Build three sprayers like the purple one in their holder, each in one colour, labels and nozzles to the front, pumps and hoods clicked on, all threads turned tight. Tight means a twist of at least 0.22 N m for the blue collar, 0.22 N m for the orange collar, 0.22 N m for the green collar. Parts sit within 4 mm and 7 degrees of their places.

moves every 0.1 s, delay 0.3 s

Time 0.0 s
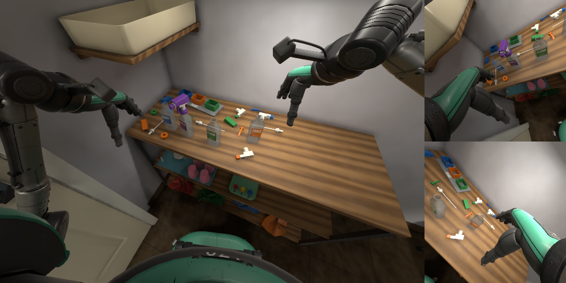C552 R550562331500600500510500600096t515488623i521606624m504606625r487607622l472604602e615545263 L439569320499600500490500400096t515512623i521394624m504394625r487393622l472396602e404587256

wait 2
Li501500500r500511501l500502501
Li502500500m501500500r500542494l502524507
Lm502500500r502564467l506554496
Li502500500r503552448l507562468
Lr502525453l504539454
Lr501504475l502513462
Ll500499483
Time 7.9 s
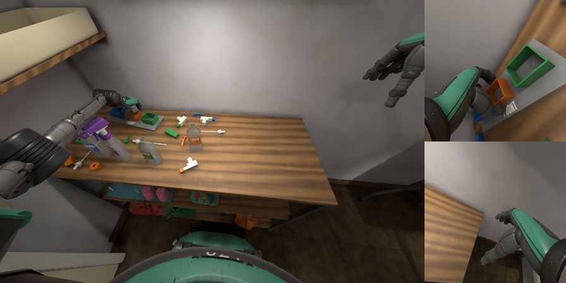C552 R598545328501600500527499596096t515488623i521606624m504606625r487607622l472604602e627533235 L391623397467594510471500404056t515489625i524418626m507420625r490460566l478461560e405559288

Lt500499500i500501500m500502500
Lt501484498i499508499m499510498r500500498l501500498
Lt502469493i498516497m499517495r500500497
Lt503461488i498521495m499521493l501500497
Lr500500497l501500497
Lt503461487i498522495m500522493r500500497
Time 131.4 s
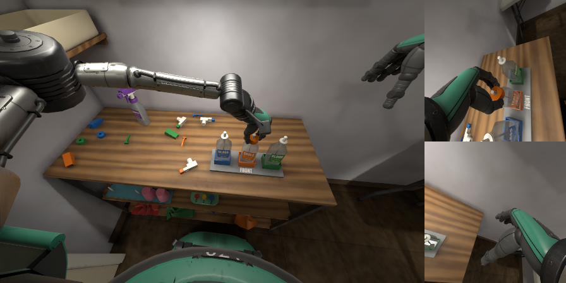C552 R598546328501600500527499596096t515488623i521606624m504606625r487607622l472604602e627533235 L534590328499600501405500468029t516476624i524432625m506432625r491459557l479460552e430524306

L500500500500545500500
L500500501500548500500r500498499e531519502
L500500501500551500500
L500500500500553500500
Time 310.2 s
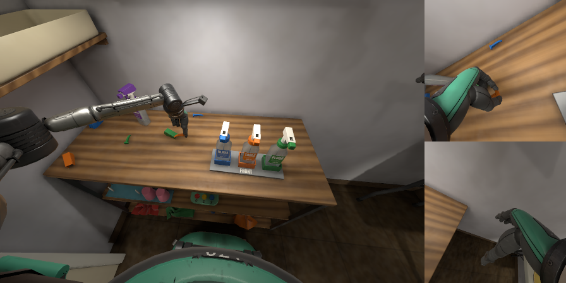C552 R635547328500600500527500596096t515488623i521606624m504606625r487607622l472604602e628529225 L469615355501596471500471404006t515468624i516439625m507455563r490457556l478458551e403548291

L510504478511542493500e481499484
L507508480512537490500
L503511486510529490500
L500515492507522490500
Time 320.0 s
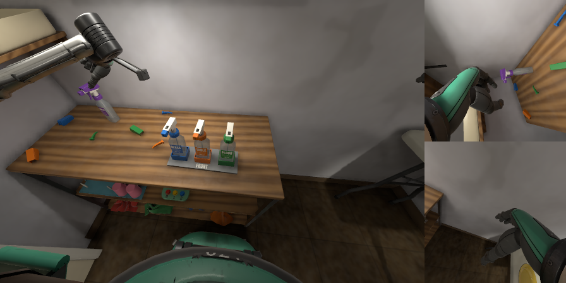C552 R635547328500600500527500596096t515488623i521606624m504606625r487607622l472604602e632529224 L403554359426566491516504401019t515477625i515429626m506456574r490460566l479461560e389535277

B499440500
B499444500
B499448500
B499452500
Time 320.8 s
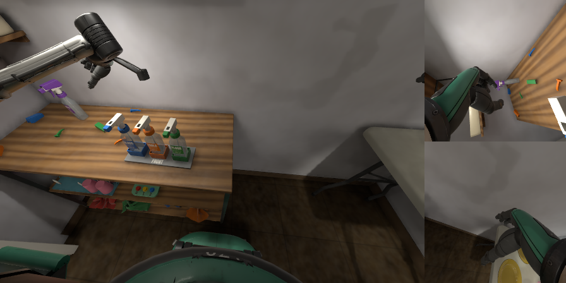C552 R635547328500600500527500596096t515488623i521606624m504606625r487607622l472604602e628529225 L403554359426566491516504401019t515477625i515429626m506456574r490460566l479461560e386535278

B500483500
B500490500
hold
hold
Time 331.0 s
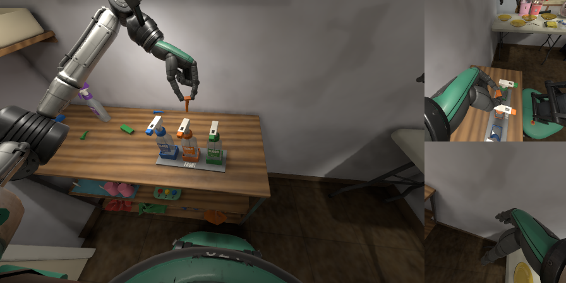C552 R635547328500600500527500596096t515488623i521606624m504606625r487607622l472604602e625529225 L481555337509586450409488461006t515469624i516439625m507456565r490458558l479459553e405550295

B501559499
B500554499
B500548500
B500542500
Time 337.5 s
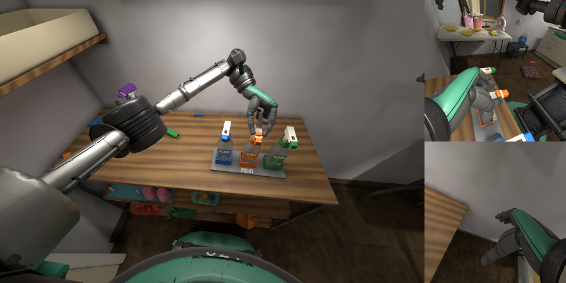C552 R635546328500600500527500596096t515488623i521606624m504606625r487607622l472604602e628529225 L534577322488572431402503521010t515471625i515436626m507456565r490458559l478459553e460550303

Lm500500502r500500502l500500503
Lm499500502r500500502
Lm499500502r500500502l500500502
Lr500500502
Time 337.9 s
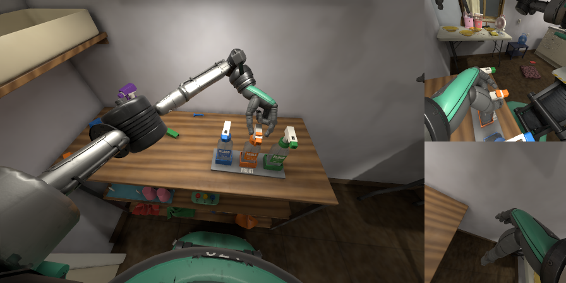C552 R635546328500600500527500596096t515488623i521606624m504606625r487607622l472604602e628529225 L534577322488572431402503521016t515476625i515430626m507458570r490458562l478461558e460550303

Lm500499502l501500501
hold
Lr500501501
L500498500m500499502
L500490504
L501481509r500501501e508480503
L502478511m500499501e511474503
L502480509e511476502
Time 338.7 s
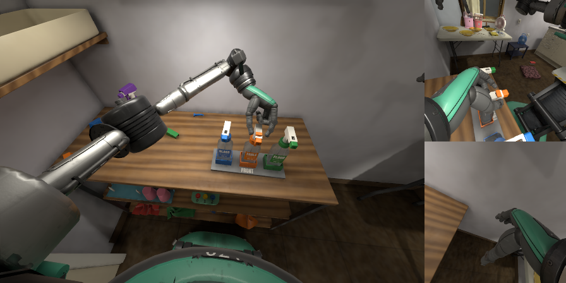C552 R635546328500600500527500596096t515488623i521606624m504606625r487607622l472604602e628529225 L534576323488572431402503521017t515476625i515430626m506457573r490459565l479461560e460549303

L501488505
hold
hold
hold
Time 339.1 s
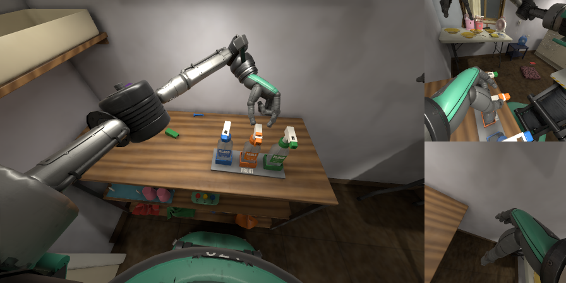C552 R635547328500600500527500596096t515488623i521606624m504606625r487607622l472604602e628529225 L535568327488572431402503521018t515476625i515430626m506457574r490460566l479461560e464540304

L500499500t515493500i500489500m500500502r500500501
L500499500t539476492i500467496m498489532r500500517l500501504
Lt550456477i504443484m496445551r497473548l496493529
Lt537442461i508442475m498401531r492421547l487461544
Lt504440455i509462479m500401496r493402517l479425525
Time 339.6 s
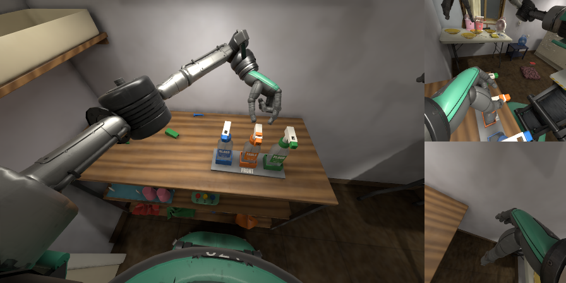C552 R635547328500600500527500596096t515488623i521606624m504606625r487607622l472604602e628529225 L535568327488571431402503521017t523473625i515424626m506457576r490460567l479461560e465540304

Lt487459469i508484488r496424488l483425498
Lt490481485i505494494m501488492l494456486
Lt495497499i504501500m500506505r500491492l499488492
Lt497508510i503511510m500555522r501522513l501508506
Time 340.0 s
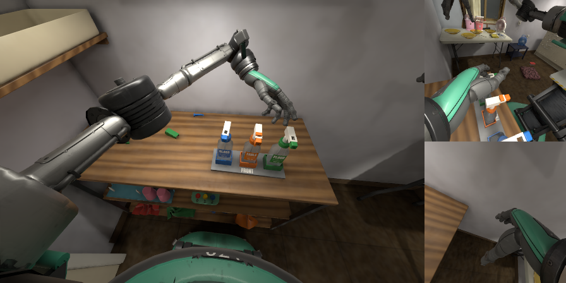C552 R635547328500600500527500596096t515488623i521606624m504606625r487607622l472604602e628529225 L535568327488571431402503521033t567408582i523362603m504357612r483378615l461409604e465540304

Lt489515516i503521517m501597495r505576512l508543514
Lt480520516i502525517m501596456r507600474l517575491
Lt480516510i501517510m500556440r506575442l517568462
Lt485511505i500510505r503529445l515536454
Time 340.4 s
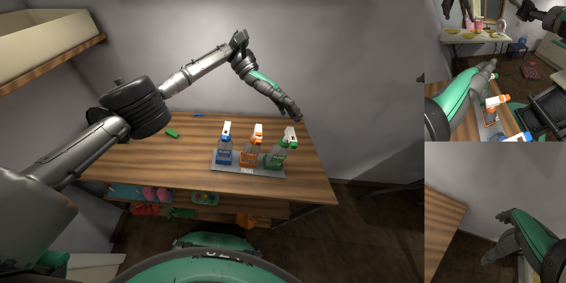C552 R635547328500600500527500596096t515488623i521606624m504606625r487607622l472604602e628529225 L535568327488571431402503521012t556401581i528366606m504382624r483373611l460388594e465540304

Lt492504501i500505502m501501487l506505471
Lt498503500m500499494l500499490
L499499501500498501500t500501500r500500498l500500495
L497494508502491504500
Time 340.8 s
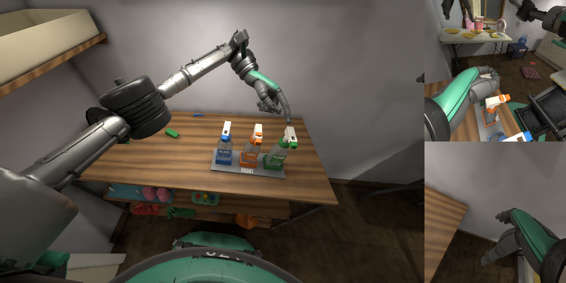C552 R635547328500600500527500596096t515488623i521606624m504606625r487607622l472604602e628529225 L535568327488571431402503521000t534420595i529387620m505460568r490463562l478463562e465540304

L493489516504483507500m500500499e472493508
L488490522504480508500e467491507
L482498525503479509500
L472510534502474510500
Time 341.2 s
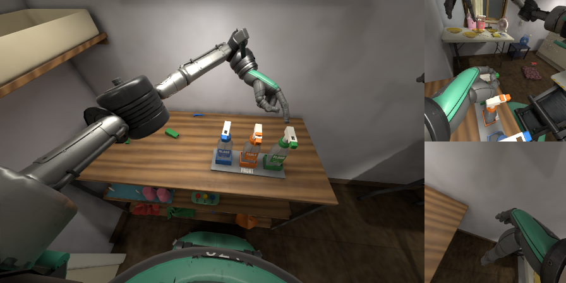C552 R635547328500600500527500596096t515488623i521606624m504606625r487607622l472604602e628529225 L534566329491572432401499513000t533421594i529390621m505459564r490463559l478463555e459539305

L461521542502468511500
L454530545503466511500
L452534544504468510500
L452536542506470509500e458504492
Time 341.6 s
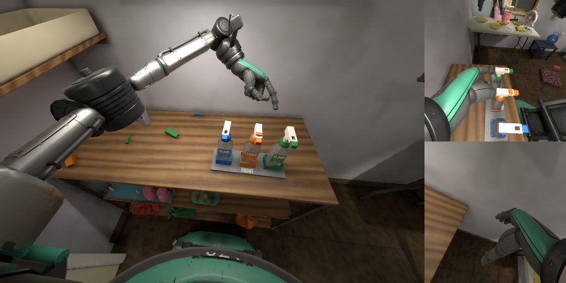C552 R635546328500600500527500596096t515488623i521606624m504606625r487607622l472604602e628529225 L526567341504575434403485478000t533421595i529390621m505460564r490463559l478463555e443539307

L452538540508471508500e460503490
L453537538511472509500
L453539537513474510500
L454539538516476512500
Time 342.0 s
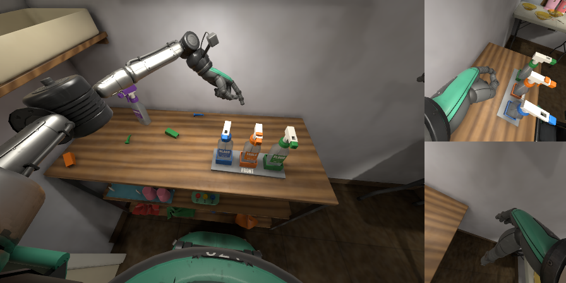C552 R635546328500600500526500596096t515488623i521606624m504606625r487607622l472604602e629529225 L507581359521580444426476437000t533421595i529390621m505460564r490463559l478463555e426541304

L455539538517477515500
L459538538518479517500
L463538535517482517500
L472534528514486515500e509502504
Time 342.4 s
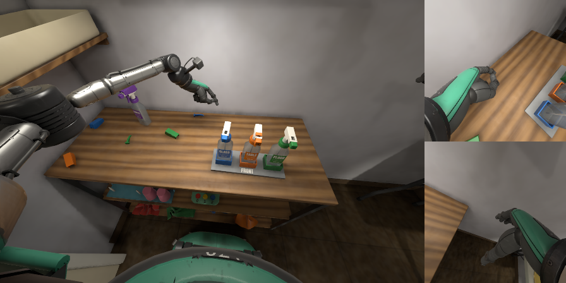C552 R635547328500600500527500596096t515488623i521606624m504606625r487607622l472604602e629529225 L488598376525592469457482411000t533421595i529390621m505460564r490463559l478463555e416543300

L482529519510490512500
L490526513508492510500
L493526508506494508500
L496516505504496505500
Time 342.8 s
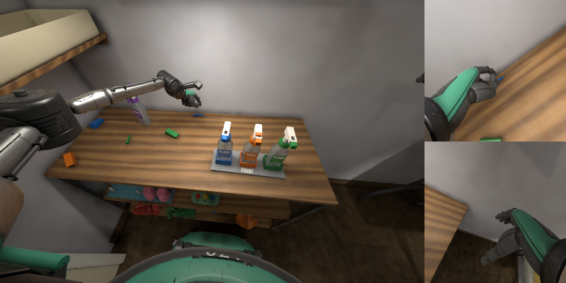C552 R635547328500600500527500596096t515488623i521606624m504606625r487607622l472604602e628529225 L474613390509599493482495402000t533421595i529390621m505460564r490463559l478463555e419544301

L499506501
L500500500
hold
L500501500
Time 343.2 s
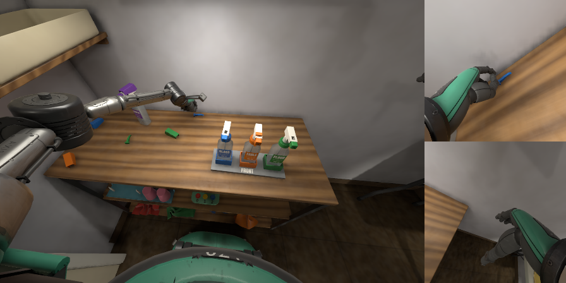C552 R635546328500600500527500596096t515488623i521606624m504606625r487607622l472604602e628529225 L470621393500600500490500400000t533421595i529390621m505460564r490463559l478463555e422547302

L501508500
L501516500
L501520500
L500519499
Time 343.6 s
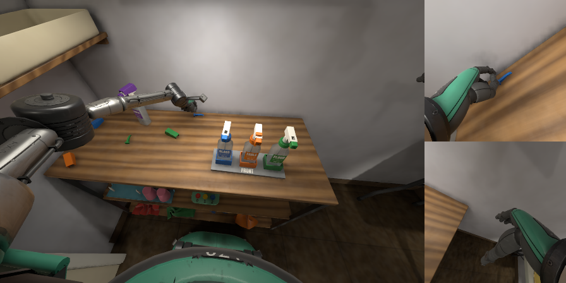C552 R635546328500600500527500596096t515488623i521606624m504606625r487607622l472604602e628529225 L471623393500600500491500400000t533421595i529390621m505460564r490463559l478463555e423547302

L499512494
L499506487
L498501483
L497500482e483495495
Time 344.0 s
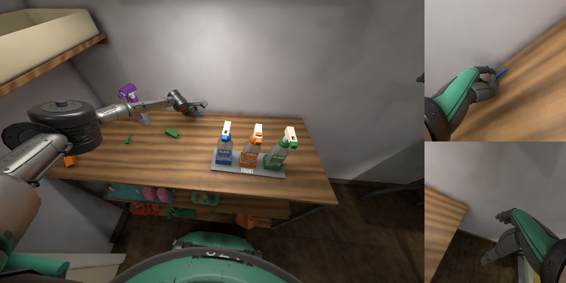C552 R635547328500600500527500596096t515488623i521606624m504606625r487607622l472604602e628529225 L471630392500600500490500400000t533421595i529390621m505460564r490463559l478463555e425551301

L498500483e485494496
L498500484
L499500486
L499497491
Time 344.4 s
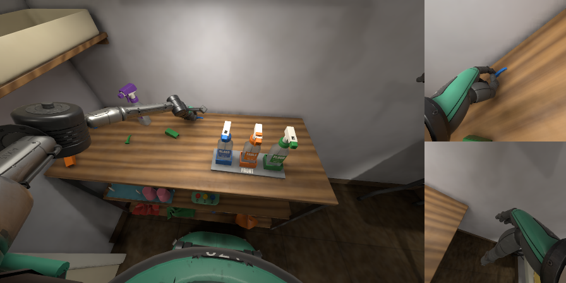C552 R635546328500600500527500596096t515488623i521606624m504606625r487607622l472604602e628529225 L470630386500600501491501400000t533421595i529390621m505460564r490463559l478463555e418550299

L500488496
L500478500
L500470501
L500470499
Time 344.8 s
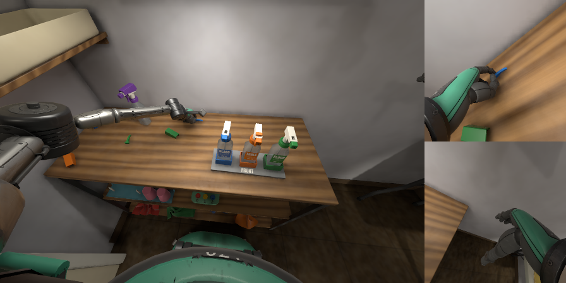C552 R635546328500600500527500596096t515488623i521606624m504606625r487607622l472604602e628529225 L470629382499600501491501400000t533421595i529390621m505460564r490463559l478463555e414548298

L500479499
hold
hold
hold
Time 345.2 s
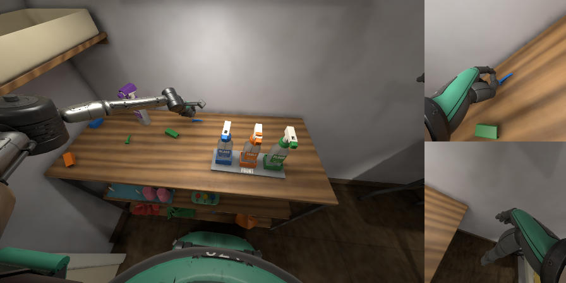C552 R635546328500600500527500596096t515488623i521606624m504606625r487607622l472604602e628529225 L470618382500600501490501400000t533421595i529390621m505460564r490463559l478463555e411544297

Lt500502502i499501500
Lt499516516i496501501m500500502
Lt494545530i491502502m501499505r500499501l501499501
Lt488572528i489503502m501498507r500498505
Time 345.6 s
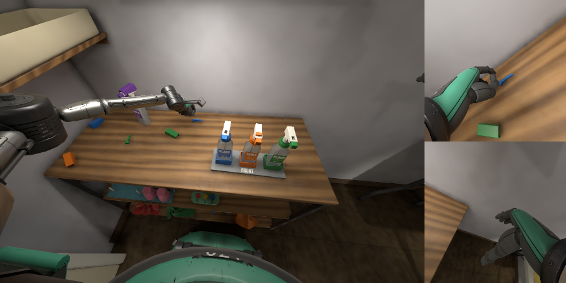C552 R635546328500600500527500596096t515488623i521606624m504606625r487607622l472604602e628529225 L470618382499600501490501400000t533422595i529390621m505460564r490463559l478463555e411544297

Lt486572515i491504502m501499506r500499505l501499504
Lt487551501i494503501m500498505
Lt492526496m500498504r500500502
Lr500499501
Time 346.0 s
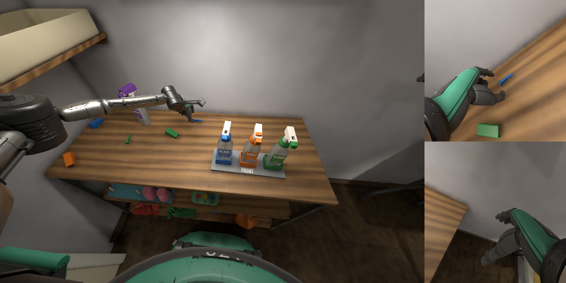C552 R635546328500600500527500596096t515488623i521606624m504606625r487607622l472604602e628529225 L470618382499600501490501400045t523486627i518393623m506458570r490461563l479462556e411544297

Lr500499501l500499501
L500500501500500498500t500492501i500505502r500499502
L500501505500499497500t500488501i500511502
L499502509500499495500t500485501i500511502
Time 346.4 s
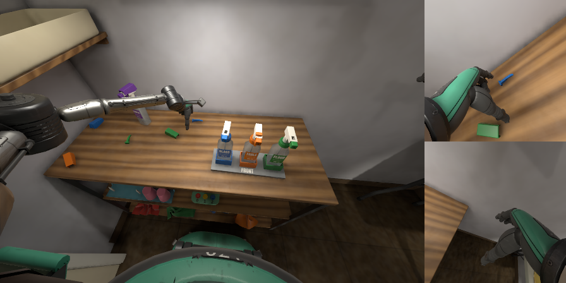C552 R635546328500600500527500596096t515488623i521606624m504606625r487607622l472604602e628529225 L470618382499600501490501400071t515511623i515394624m506456574r490461565l479462559e411544297

L500501510500499494500t500489500i500512500
L499501509499498494500t500489500i500510500
L500500508499498494500t500487500i500510500
L500500508500498494500t500487500i500511500
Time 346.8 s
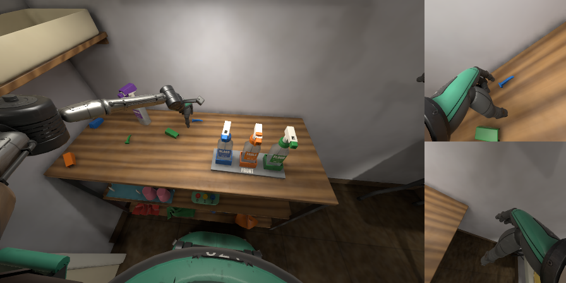C552 R635546328500600500527500596096t515488623i521606624m504606625r487607622l472604602e628529225 L470618385506600500492501400050t515496625i515407626m506456574r490460566l479461560e412545297

L500500508500498494500t500489500i500510500e502500500
L500500507500499494500t500491500i500510500e502500501
L499500507500499494500t500498499i500505499
L499501507500498494500t501479494i502524494m500500498r500499498l500500498
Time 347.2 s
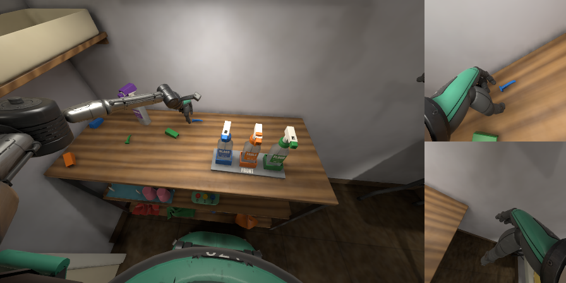C552 R635546328500600500527500596096t515488623i521606624m504606625r487607622l472604602e628529225 L470619388514599500495500400029t515482625i515421626m506456574r490460566l479461560e413546298

L500501507500498494500t500499500i500504500m499500500r500499500l501500500
L499503507500498494500t501486497i502514497m500500499r500500499l500500499
L499504507500498494500t499509502i499492502m500500501r500500501l500500501
L500505506500498494500i499494501
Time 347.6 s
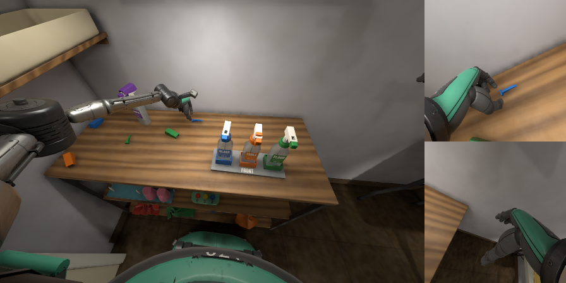C552 R635546328500600500527500596096t515488623i521606624m504606625r487607622l472604602e628529225 L470619391523597500497501400006t516468622i516438623m506456573r490460565l479461559e414547298

L500506505500499495500t499509502
L499508503500499496500
L499508503500499496500
L500507502500499497500
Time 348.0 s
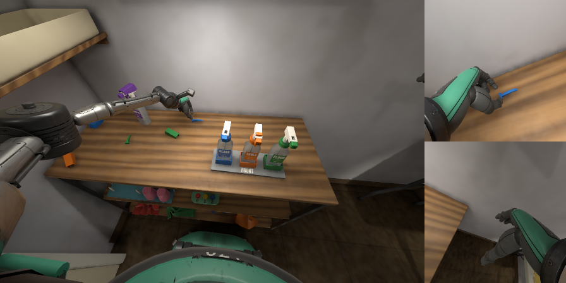C552 R635546328500600500527500596096t515488623i521606624m504606625r487607622l472604602e628529225 L470621393530595500499500400017t515476624i515431625m506456574r490460566l478461559e415550298

L500504501
hold
hold
hold
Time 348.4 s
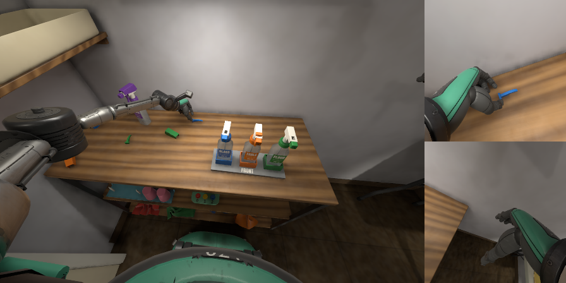C552 R635546328500600500527500596096t515488623i521606624m504606625r487607622l472604602e628529225 L470624394534594500500500400019t515477624i515430625m506456574r490460566l478461559e417552298

L500505499
L500512499
L500515500
L500513500
L500507500
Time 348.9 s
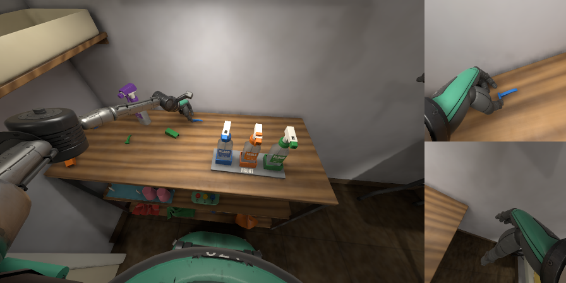C552 R635546328500600500527500596096t515488623i521606624m504606625r487607622l472604602e628529225 L470625394534594500500500400019t515477624i515430625m506456574r490460566l478461559e417552298

hold
hold
L500501500t500497500i500502500
Lt500495500i500504500
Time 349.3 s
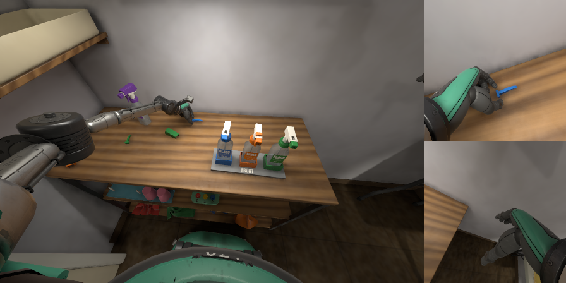C552 R635546328500600500527500596096t515488623i521606624m504606625r487607622l472604602e628529225 L470629394534594500500500400018t515477624i515430625m506456574r490460566l478461559e419555298

Li500504500
Lt500495500i500504500
Lt500495500i500504500
Li500504500
Lt499495500i500504500
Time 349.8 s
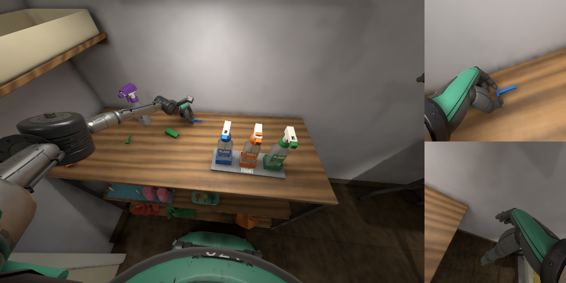C552 R635546328500600500527500596096t515488623i521606624m504606625r487607622l472604602e628529225 L470629394534594500500500400013t516473625i515434625m506456574r490460566l478461559e419555298

Lt499495500i500505500
Lt499494499i500505500
Lt499497499i500501500
Lt500493498i501505498r500500499
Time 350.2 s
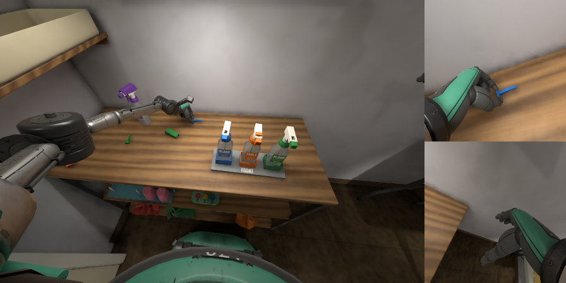C552 R635546328500600500527500596096t515488623i521606624m504606625r487607622l472604602e628529225 L471629394534594500500500400009t516471625i516437625m506456574r490460566l478461559e419555298

Lt500488497i502510497m500500497r500500497l501500498
Lt500485496i502513496
Li502512496m500500497r500500497l501499497
Lt501485496i502513496m500500497r500500497l501500497
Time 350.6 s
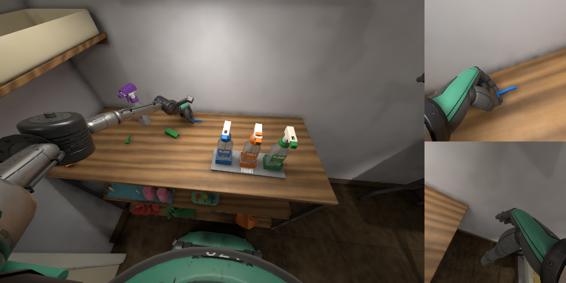C552 R635546328500600500527500596096t515488623i521606624m504606625r487607622l472604602e628529225 L471629394534594500500500400006t516469625i516439625m506456574r491460565l479461559e419555298

Lm500500497
Lm500500497r499500497l500500498
L500499500
L500488500m500500497r500500497l500500498
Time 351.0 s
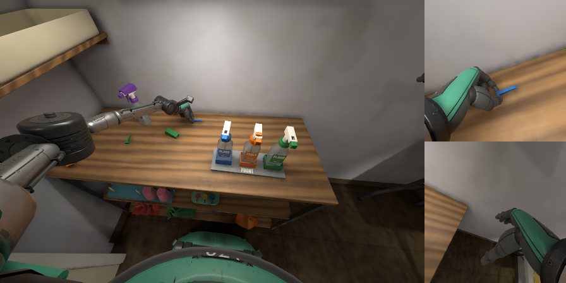C552 R635546328500600500527500596096t515488623i521606624m504606625r487607622l472604602e628529225 L471629394534594500500500400006t516469625i516440626m506456569r491460561l479461556e419555298

L500475499499498500500t500488496i501511496m500500497r500499497l500499498e489484501
L501469494499493502500t500492498i501507498m500500497l500499498
L501473486498487504500t500493498m500499498
L503481466496481507500t501491498i501508498r500498499l500499499
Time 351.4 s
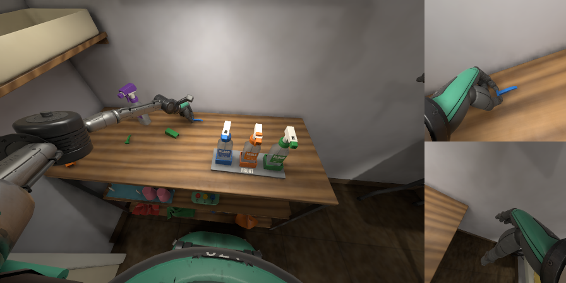C552 R635546327500600500527500596096t515488623i521606624m504606625r487607622l472604602e628529225 L471625394534594500501500400005t516468625i516439626m506456566r490460558l479460553e417552298

L505487448494478509500t501490497i501510497m500500499
L507493435494480509500t501489497i501511496m500500499e482491492
L507498429494483507500t501487496i502513495e485495492
L507500426495485505500t501486496i502514495m500500499r499499499e487499491
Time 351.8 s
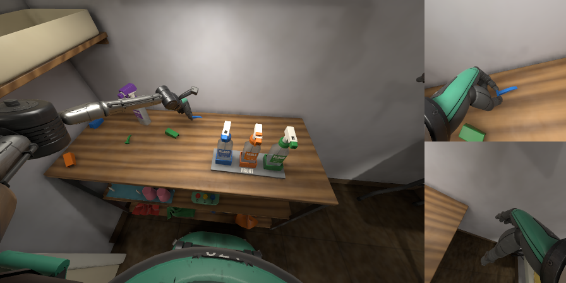C552 R635547328500600500527500596096t515488623i521606624m504606625r487607622l472604602e628529225 L471616382525597503525497403006t515468625i515439626m507455564r490458557l478459552e409546296

L507501425496486503500e489503491
L506500425498486501500i502513496l500499499e490505491
L504501424500486499500e490508491
L502501424503486498500e492512491
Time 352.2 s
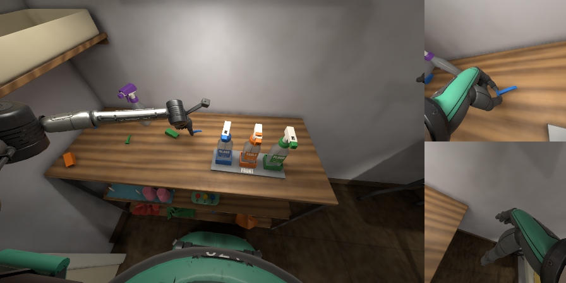C552 R635547328500600500526500596096t515488623i521606624m504606625r487607622l472604602e628529225 L474616353518598504546495412006t515468625i515439625m507455563r490457556l478459552e403545292

L500503426505486497500e495516491
L497508437507486496500e498519492
L495513451507488495500
L495519468506490496500
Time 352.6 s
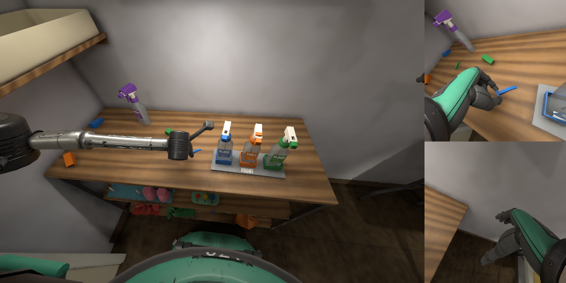C552 R635547328500600500527500596096t515488623i521606624m504606625r487607622l472604602e628529225 L475616323520597513563497422006t515468625i515439625m507455563r490457556l478458551e399549288

L496520482505493497500t502488496i502512496
L498515492503496499500t501492498i501508498
Lt501494498i501507498m500500501r500501501l501501501
Lm500500502r500501502
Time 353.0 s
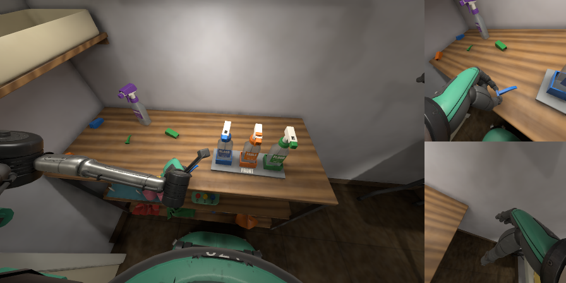C552 R635547328500600500527500596096t515488623i521606624m504606625r487607622l472604602e628529225 L474622309523594525574500432006t515468625i515439625m507455563r490457556l478458551e400557285

Ll501501502
L500502500i501507498
L499508500501500499500
L499514499502500499500
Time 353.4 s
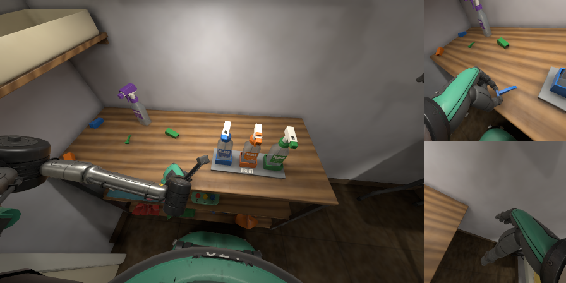C552 R635547328500600500527500596096t515488623i521606624m504606625r487607622l472604602e628529225 L473624309523594526574501433006t516469624i515439625m507455565r490458557l478459552e400558285

L499514500e502504500
L500511500e503502501
hold
hold
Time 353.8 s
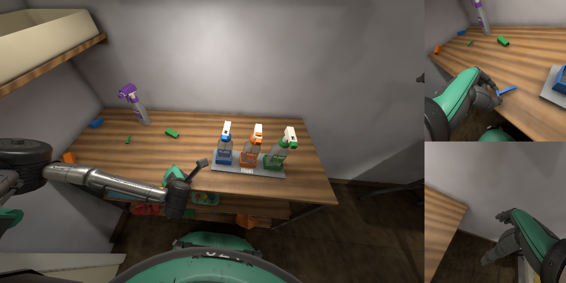C552 R635547328500600500527500596096t515488623i521606624m504606625r487607622l472604602e628529225 L473628309524593528574501433006t516469624i515439625m507455565r490458558l478459553e401560284

hold
hold
Lt500497499i500503499
Lt499500500i500501500
Lt500501500i500499500
